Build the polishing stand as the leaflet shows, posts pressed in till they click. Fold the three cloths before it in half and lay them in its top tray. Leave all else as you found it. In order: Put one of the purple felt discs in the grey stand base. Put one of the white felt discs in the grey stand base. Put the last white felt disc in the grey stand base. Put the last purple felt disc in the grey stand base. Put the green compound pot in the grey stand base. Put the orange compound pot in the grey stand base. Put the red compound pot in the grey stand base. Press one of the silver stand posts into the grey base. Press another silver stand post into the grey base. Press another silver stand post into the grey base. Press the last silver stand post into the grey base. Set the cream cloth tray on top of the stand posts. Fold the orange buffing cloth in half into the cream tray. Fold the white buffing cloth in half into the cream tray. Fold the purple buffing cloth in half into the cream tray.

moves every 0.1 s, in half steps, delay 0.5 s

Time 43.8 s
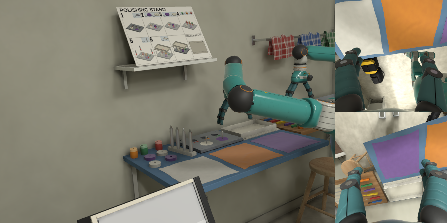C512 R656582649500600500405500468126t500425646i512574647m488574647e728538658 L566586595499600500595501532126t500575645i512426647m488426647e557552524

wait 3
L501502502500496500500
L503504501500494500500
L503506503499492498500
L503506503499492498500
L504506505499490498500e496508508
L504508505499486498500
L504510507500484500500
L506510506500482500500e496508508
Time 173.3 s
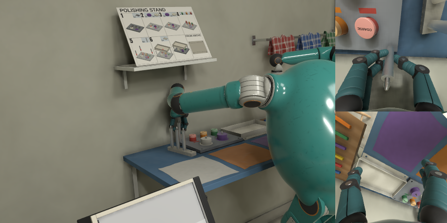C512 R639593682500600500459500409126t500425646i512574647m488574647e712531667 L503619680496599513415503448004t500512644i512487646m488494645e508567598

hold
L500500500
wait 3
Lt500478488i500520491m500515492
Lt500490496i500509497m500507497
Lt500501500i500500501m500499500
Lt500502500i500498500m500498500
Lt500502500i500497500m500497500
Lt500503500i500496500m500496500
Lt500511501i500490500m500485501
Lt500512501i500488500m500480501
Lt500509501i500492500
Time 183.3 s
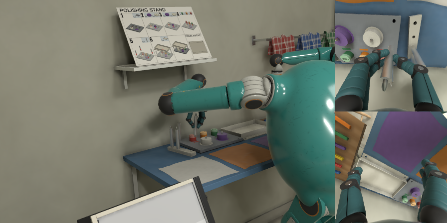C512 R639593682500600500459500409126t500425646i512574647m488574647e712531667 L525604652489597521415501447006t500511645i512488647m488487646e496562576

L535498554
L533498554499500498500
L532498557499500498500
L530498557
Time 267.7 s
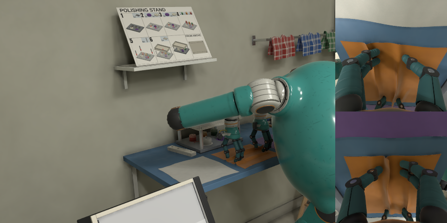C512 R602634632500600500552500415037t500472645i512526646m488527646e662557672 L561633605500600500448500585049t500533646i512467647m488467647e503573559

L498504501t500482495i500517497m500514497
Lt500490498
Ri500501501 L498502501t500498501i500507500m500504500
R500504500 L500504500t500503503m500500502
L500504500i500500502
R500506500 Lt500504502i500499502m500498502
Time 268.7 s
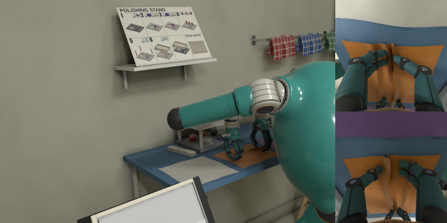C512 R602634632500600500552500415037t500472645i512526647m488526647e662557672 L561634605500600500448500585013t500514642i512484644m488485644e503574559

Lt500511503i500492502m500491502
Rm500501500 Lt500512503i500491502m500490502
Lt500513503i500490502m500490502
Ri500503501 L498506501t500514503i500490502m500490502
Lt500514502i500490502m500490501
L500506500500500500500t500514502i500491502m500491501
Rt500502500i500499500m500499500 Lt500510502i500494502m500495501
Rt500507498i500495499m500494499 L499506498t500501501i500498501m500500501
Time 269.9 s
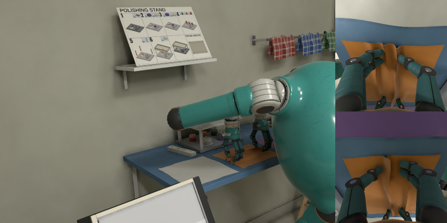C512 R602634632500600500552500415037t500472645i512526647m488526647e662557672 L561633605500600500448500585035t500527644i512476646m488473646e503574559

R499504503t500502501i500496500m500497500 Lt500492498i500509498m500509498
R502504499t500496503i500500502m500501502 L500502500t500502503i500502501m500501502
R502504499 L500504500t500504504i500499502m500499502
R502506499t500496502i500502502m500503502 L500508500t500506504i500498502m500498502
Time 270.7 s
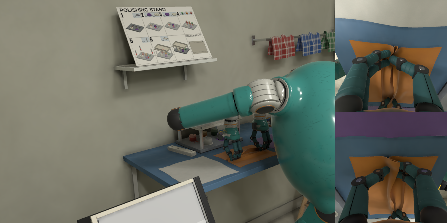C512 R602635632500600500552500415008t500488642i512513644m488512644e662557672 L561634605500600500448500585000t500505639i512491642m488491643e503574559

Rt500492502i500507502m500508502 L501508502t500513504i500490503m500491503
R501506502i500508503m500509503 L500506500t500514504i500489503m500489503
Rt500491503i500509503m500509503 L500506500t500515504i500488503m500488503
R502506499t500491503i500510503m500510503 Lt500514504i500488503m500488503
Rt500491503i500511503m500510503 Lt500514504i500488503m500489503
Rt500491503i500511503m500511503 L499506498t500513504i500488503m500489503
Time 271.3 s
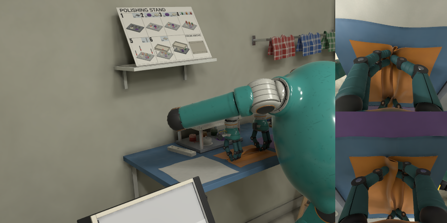C512 R602635632500600500552500415008t500487643i512512644m488512644e662557672 L561634605500600500448500585000t500507642i512491644m488491644e503574559

Rt500497502i500504502m500504502 Lt500504502i500496502m500497501
R502508499t500503499i500499500m500499500 Lt500497500i500503500m500503500
R502506499t500507498i500495499m500495499 L500506500t500491497i500508498m500508498
Rt500508498i500495499m500495499 Lt500489496i500510497m500510497
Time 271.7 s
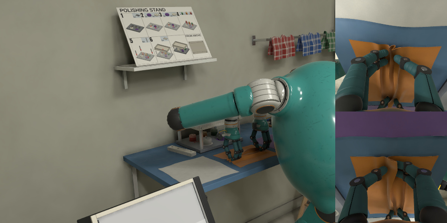C512 R602634633499600500552500415015t500483644i512515645m488515645e662557672 L561634605500600500448500585013t500515643i512485645m488485645e503574559

Rt500510496i500493498m500492498 Lt500485494i500513496m500512496
R501506502t500511495i500490497m500490497 L498504501
Rt500507497i500492498m500492498 Lt500495499i500506499m500505499
Rt500501501i500496500m500497500 L500504500t500500502i500501501m500501501
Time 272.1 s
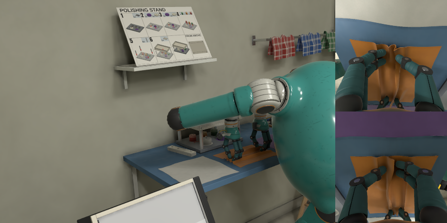C512 R602634632499600500552501415019t500481645i512517645m488517646e662557672 L561633605500600500448500585020t500518645i512481646m488481646e503574559

R500506500t500497503i500500501m500501501 Lt500502502i500500501m500499501
Rt500496503i500502502m500502502 L500506500t500503502i500499501m500498501
R500508500t500497502 Lt500504502i500498501m500498501
Rt500496502i500503502m500503502 Lt500505503i500498502m500498502
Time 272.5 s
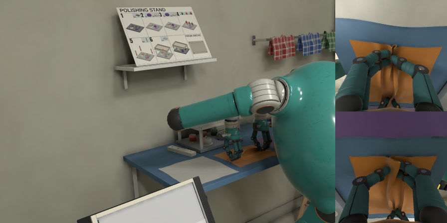C512 R602635632500600500552500415003t500492641i512512644m488511644e662557672 L561634605500600500448500585000t500506640i512491643m488492643e503574559

Rt500501500i500499500m500499500 Lt500500501i500501501m500501501
R501506502t500510496i500492498m500492498 Lt500492496i500508497m500508497
Rt500519490i500485494m500485494 Lt500482490i500515493m500515493
Rt500520489i500484493m500484493 Lt500480489i500517492m500517492
R501508502t500518489i500484492m500483492 Lt500481489
hold
R501506504 L500506500
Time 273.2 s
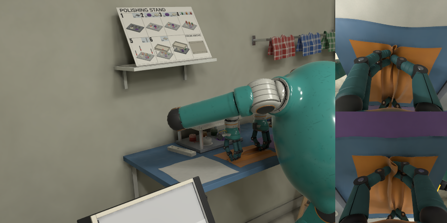C512 R602635632500600500552500415000t500491643i512509644m488508644e662557672 L561634605500600500448500585000t500507642i512492644m488492645e503574559

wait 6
R501504504i500484493 L500502500
R501498504 L500498500
R501492504 L498490501
R501486502 L498482501
R502478499 L500478500
R502474499 L500474500
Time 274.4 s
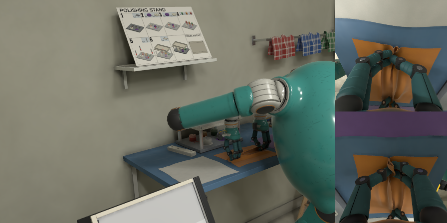C512 R602635632500600500552500415000t500495641i512507644m488508644e662557672 L561634605500600500448500585000t500505642i512494644m488493644e503574559

R500474500 L500472500m500517492
R500474500 L500472500
R500474500 L500474500
R502474499 L500476500t500481489i500514493
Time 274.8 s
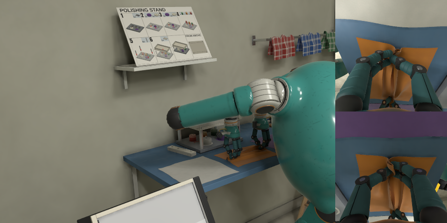C512 R602632632500600500552500415000t500495641i512506644m488507644e662556672 L561631605500600500448500585000t500505642i512495643m488493644e503573559

R500480500 L500480500
R500484500 L499482503
R500490500 L500488500
R500494500 L500494500i500515493
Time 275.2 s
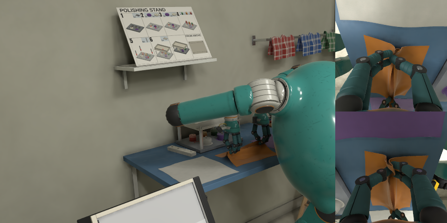C512 R602626632500600500552500415000t500495641i512506644m488507644e663553672 L561625605500600500448500585000t500505642i512495643m488494645e502570560

hold
hold
Lm500518491
R500500500
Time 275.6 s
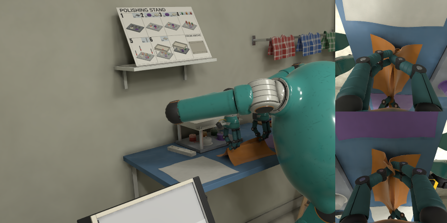C512 R602622632500600500552500415000t500495641i512506644m488507644e663550673 L561621605500600500448500585000t500504642i512495644m488494645e502567560

Lt500480488
hold
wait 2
Li500515492
hold
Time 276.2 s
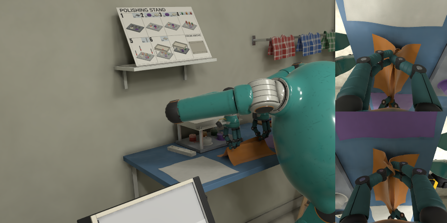C512 R602621632500600500552500415000t500495641i512506644m488507644e663550673 L561620605500600500448500585000t500505642i512496644m488494645e502567560

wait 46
R502502499 L501502497
R503506497 L504504494
R506510492 L507508489
R507512489 L507510485
R508514487501500497500 L511514482
R509516484 L512516479
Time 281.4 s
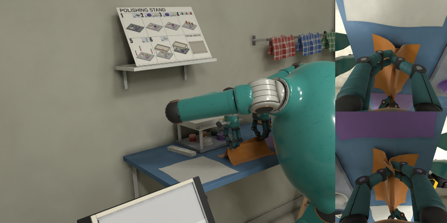C512 R603622632500600500552500415000t500495641i512506644m488507644e663550673 L561620605500600500448500585000t500505642i512496644m488494645e502567560

R509518482 L514516478500498500500
R509518484 L514518478
R510518486 L512518479
R510518486 L513518481
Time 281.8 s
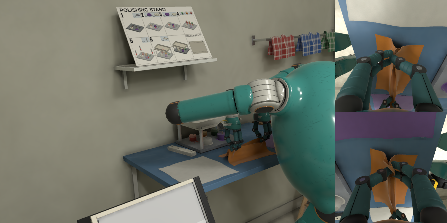C512 R604624631500600500552500415000t500495641i512506644m488507644e663551673 L562622602500600500448500585000t500505642i512496644m488494645e502568560

R508516487 L509516484
R505512490 L506512487
R504508494 L504508492
R503506497 L502506495
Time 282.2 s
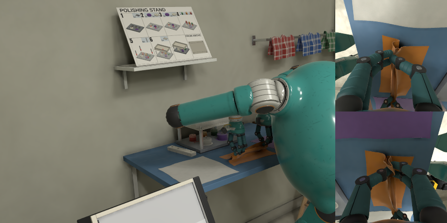C512 R606627627501600500552500415000t500495641i512506644m488507644e662553672 L565626598500600500447500585000t500505642i512496644m488494645e502571559

hold
hold
hold
Rt500518490 Lt500481488
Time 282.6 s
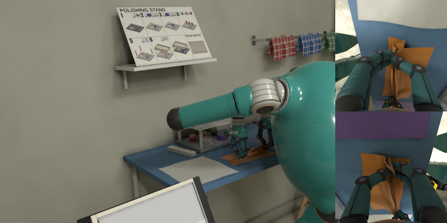C512 R607631625501600500552500415000t500495641i512506644m488507644e661556672 L567629595500600500447500585000t500505642i512496644m488494645e503574558

Rt500510495i500492496m500491496 L500500500t500489493i500507496m500510494
Rt500494501i500506500m500505500 Lt500506501i500493501m500495500
Rt500482504i500516502m500514502 Lt500518503i500483502m500485501
Rt500480504i500518502m500516502 Lt500520504i500481503m500483502
Lt500516503
Rt500494501i500506501m500506501 Lt500506501i500494501m500494501
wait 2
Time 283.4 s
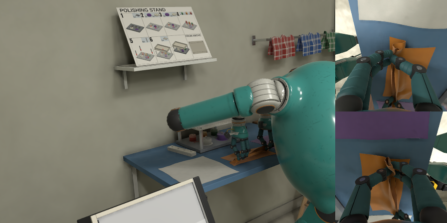C512 R607631624501600500552500415000t500495642i512507644m488508644e661557672 L567630594500600500447500585000t500505642i512495644m488493645e503574558

Ri500499500
hold
hold
R500492500 L500492500
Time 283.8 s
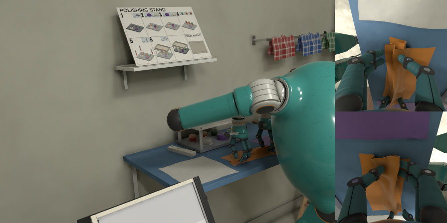C512 R607631624501600500552500415031t500476646i512523646m488523647e661557672 L567630594500600500447500585030t500524646i512477647m488477647e503574558

R498484501 L499484503
R497472503499500503500 L498474505
R496464506 L494466508500502500500
R493464515 L487464519e497466510
R486470528500498500500 L481468532
R484482535 L475482544
R486494539e509486501 L472494549
R486500539 L471500550
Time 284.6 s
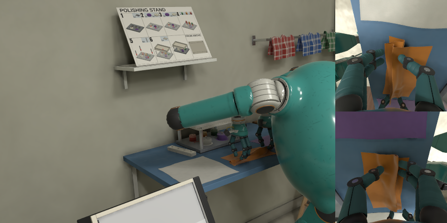C512 R607628625500600500552500415031t500476646i512523646m488523647e662554672 L567627595500600500447500585030t500524646i512477647m488477647e502572559

R484502535 L473500545
R487502530 L477500539
R489500525 L481500532
R493500517 L486500522
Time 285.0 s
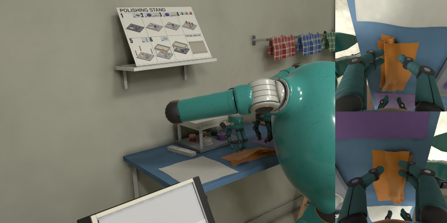C512 R605621630500600500553500415031t500476646i512523646m488523647e664550673 L563620601500600500448500585030t500524646i512477647m488477647e502567560

R496500512 L492500513
hold
L499502503
hold
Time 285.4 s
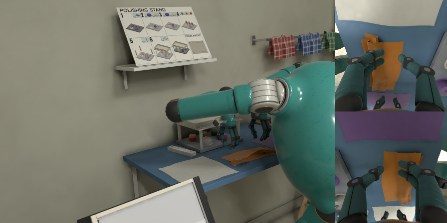C512 R602622637500600500553500415031t500476646i512523646m488523647e665549673 L558620611500600500448500585030t500524646i512477647m488477647e502566562

hold
R500506500500502500500t500502500m500499500 L500504500t500499500m500501500
R502512499501504502500t500501500 L500510500i500501500
R503518497503508501500t500504498i500497499m500497499 L500518500501498502500t500495498i500503499m500503499
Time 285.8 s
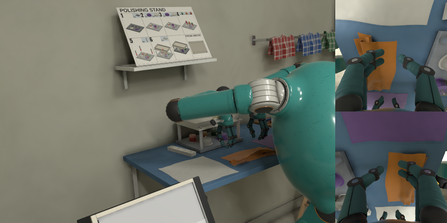C512 R601622640500600500553500415031t500476646i512523646m488523647e666549673 L556620614500600500448500585030t500524646i512477647m488477647e503566563

R505524496503510501500t500502500i500497500m500497500 L499526503503496501500t500497500i500503500m500503500
R505532496502512499500t500505499m500496499 L499532503503496501500t500495499i500503499m500503499
R503534497502512499500t500510497i500493498m500493498 L499534503t500492497i500506498m500507498
R502530499501508502500t500499500i500501500m500501500 L500530500501498502500t500501500i500500501m500500501
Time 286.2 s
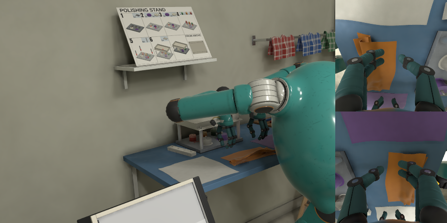C512 R601622640500600500552500415030t500476646i512523646m488523647e666549673 L556620614500600500448500585030t500524646i512477647m488477647e503566563

R502524499t500497501i500501501m500502501 L500524500t500503501i500499501m500499501
R500518500 L501516502m500497501
R500510500 L500512500
R500504500
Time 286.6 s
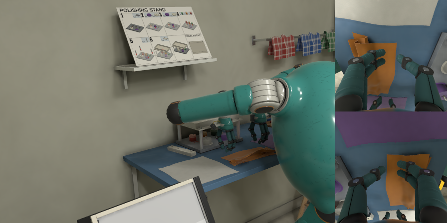C512 R602627639499600501546501411024t500479645i512521646m488520646e666552673 L555626615499600501446499584023t500520645i512480646m488480646e503569562

hold
hold
R500502500 L500502500
R500504500 L500504500
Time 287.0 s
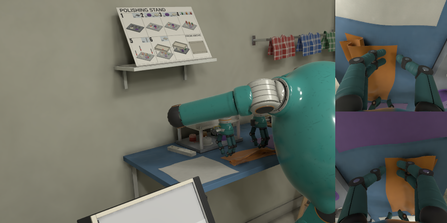C512 R602633639499600502543502410023t500480645i512520647m488520646e666556673 L555631615498600501445498584022t500520645i512481647m488481647e504572562

R500506500 L500506500
R500506500 L498506501
R498506501 L500506500
R498506501 L500506500
L501506502
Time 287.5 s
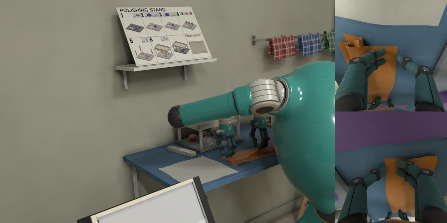C512 R602633639499600502543502410024t500479645i512520647m488520647e666557673 L555632615498600501445498584023t500521645i512480647m488480647e504573562

L501506502
Rt500504500i500495500m500495500 Lt500496500i500504500m500504500
Ri500496500
R499506503t500504500i500496500m500495500 Lt500496500
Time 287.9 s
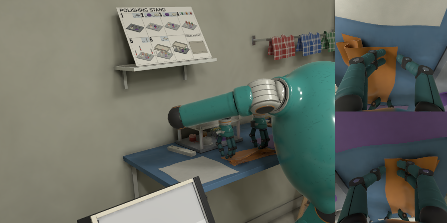C512 R602634639499600502543502410024t500479645i512520646m488520647e666557673 L555633615498600501445498584023t500521645i512480647m488480647e504573562

Rt500504500i500496500m500495500 L499506503502500499500t500496500i500504500m500504500
R498504505t500504500i500496500m500495500 Lt500496500i500504500m500504500
Rt500504500i500495500m500499500 L498504505t500496500i500504500m500504500
Rt500504500i500495500 L498504505t500496500i500505500m500505500
Rt500504500i500495500 Lt500496500i500499500m500505500
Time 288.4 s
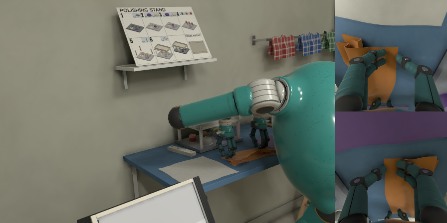C512 R602634639499600501544502410019t500482645i512519646m488518647e665557673 L555633614498600501445498584019t500518645i512482646m488482646e504573562

Rt500504501i500495500 Lt500496500m500505500
Rt500504501i500499500 Lt500496500m500503500
Rt500505500 Lt500496500m500501499
Rt500506499 Lt500496500
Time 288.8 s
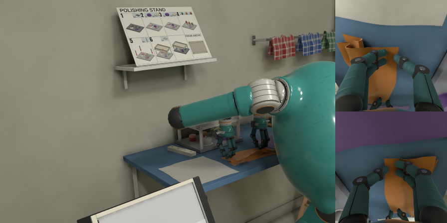C512 R602634638499600501544501410013t500486645i512516647m488517647e666557673 L555633614499600501446499584013t500514645i512483647m488483647e504573561

Rt500507499 L499504503t500495500
Rt500502499i500497499m500498499 L499504503t500495500m500501500
Rt500503498i500494498m500495498 Lt500495500
Rt500506497i500491498m500492498 Lt500497498i500504499m500503499
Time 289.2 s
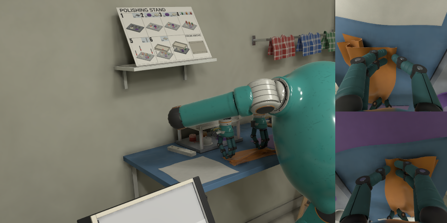C512 R602634639499600501543502410008t500491646i512515647m488517647e666557673 L555633614499600501446499584009t500509645i512483647m488484647e504573562

Lt500494496i500507498m500506498
Ri500493498 Lt500493496i500508498m500507498
Ri500493498 L500506500
R499506503
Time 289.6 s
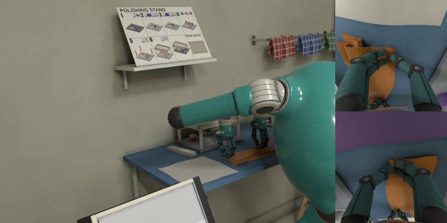C512 R602634639499600501543502410003t500497645i512516647m488517647e666557673 L555633615499600502445498584006t500505646i512481647m488484646e504573562

Ri500493498
hold
hold
hold
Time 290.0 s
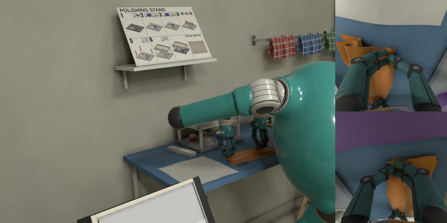C512 R602634639499600501543502410000t500499644i512514647m488511645e666557673 L555633615499600502445498584000t500500643i512485646m488487646e504573562

Rt500510494i500488496m500492497 Lt500490495i500509497m500509497
Rt500518488i500481492m500486493 Lt500482489i500516494m500516494
Rt500522485i500478490m500482492 Lt500479485i500519491m500519491
Ri500478490m500484492 Lt500480486m500519491
Rt500516489 Lt500485489i500517492
Ri500488495m500487494 Lt500485490m500513494
Ri500489495
L500500500500500500500
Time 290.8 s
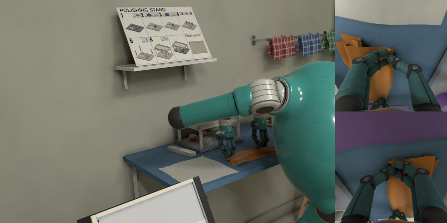C512 R602634639499600501543502410000t500501643i512513646m488509645e665557673 L555633615499600502445498584000t500498642i512488645m488489645e504573562

hold
Rt500515490 Li500517492
Lt500484489
Ri500489494m500487494
Ri500488494 Lm500513494
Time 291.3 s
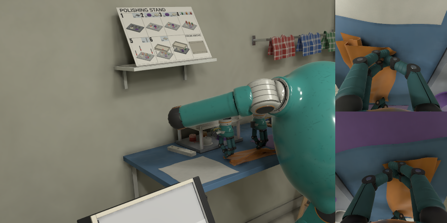C512 R602635639499600502543502410000t500507639i512502642m488505643e666557673 L556633615499600502445498584000t500493640i512489645m488494643e504573562

R500496500m500486493 L499498498i500517492
R500492500 L499494498m500514493
R500486500499498498500t500515489 L499488498i500516493
R501480497499496498500 L501482496500502500500t500483488
R501476497 L501476496497502499500
R501472497497496499500t500509492i500490495m500488495 L501474496497502499500m500514493
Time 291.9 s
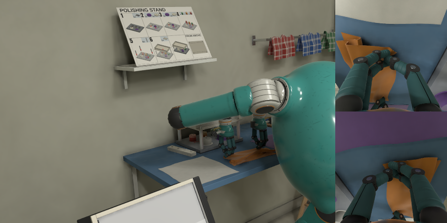C512 R602634639499600502543502410000t500508640i512502643m488505643e666557673 L556633615499600502445498584000t500493640i512490644m488495644e504573562

R501472497497496499500t500503496i500495498m500494498 L501474496
R501476497499496498500t500498500i500500501m500499500 L502476493499502498500
R501480497t500492503i500506503m500504502 L502480495
R499484498500498500500t500491504i500508504m500506503 L501484497498502501500
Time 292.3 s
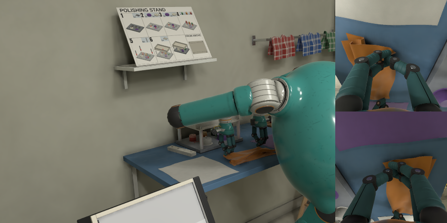C512 R602631639499600501545502411000t500508640i512502643m488505643e666555673 L556630614499600501446498584000t500493641i512492644m488495644e503572562

R500488500t500491503i500508503 L499490498i500516493
Rm500505502 L500494500
R500498500t500491503m500505502
Ri500508503
